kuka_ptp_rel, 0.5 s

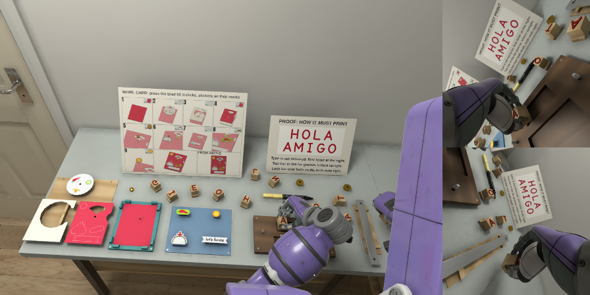R joints 106 61 -112 126 18 -71 53, 478 -258 89, 21 -50 -84, 92 39 0, 21, tips 16 28 124, 24 65 125, 7 64 125, -10 43 56. L joints 44 3 -47 107 -27 -106 26, 457 49 53, 0 44 -90, -100 0 0, 21, tips 15 -30 124, 24 -66 125, 6 -66 125, -10 -43 56. Torso joints 457. Base. Camera -17 260 894, 67 -1 -74, 4 -100 5

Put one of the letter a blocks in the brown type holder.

R: GRIP(5.6)
L: PTP_REL {A1 -0.39, A2 0.12, A3 0.27, A4 -0.26, A5 0.38, A6 0.59, A7 0.26}
L: GRIP(5.8)
